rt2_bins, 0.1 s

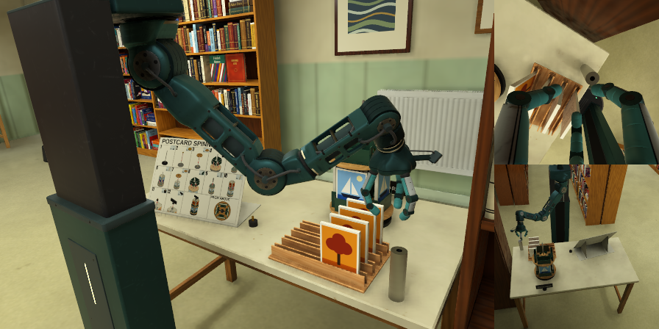R 358 -428 934, -3 -6 -100, -100 1 3, 54, tips 0 -36 152, 31 18 153, -31 18 153. Base. Camera -429 -679 1333, 71 62 -32, 64 -77 -8

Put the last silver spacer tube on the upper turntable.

0 121 122 119 133 126 125 161 128 128 128 128 128 128 128 128 128 128 128 128
